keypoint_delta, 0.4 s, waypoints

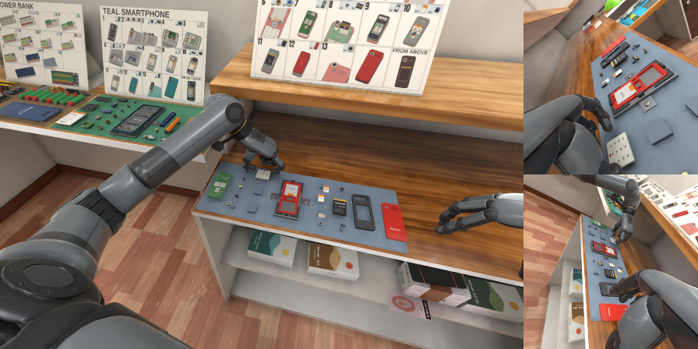R 372 363 186, 0 100 -1, -67 1 75, 96, tips 17 -13 122, 29 106 123, 6 107 125, -18 107 121. L 5 483 496, 1 100 6, -99 1 11, 26, tips 17 -17 107, 27 -76 109, 6 -43 75, -13 -40 67. Base. Camera 507, 0 71 70, 100 0 0

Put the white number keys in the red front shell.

R500500500t500500500i500500500m500500500r500500500 L501514500499500500499500500t500500500i500500500m500500500r500500500 B500500500
